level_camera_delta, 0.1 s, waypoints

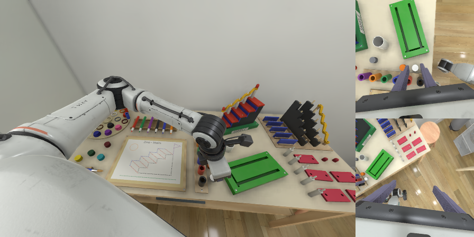R 492 170 -56, 12 98 13, 72 0 -69, 128. L 147 453 188, 29 96 4, 14 0 -99, 38. Base. Head 29 43. Camera 1277, 0 68 73, 100 0 0

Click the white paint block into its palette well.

R499500500499499501500 L500508500500500500500 B500500500 E499500
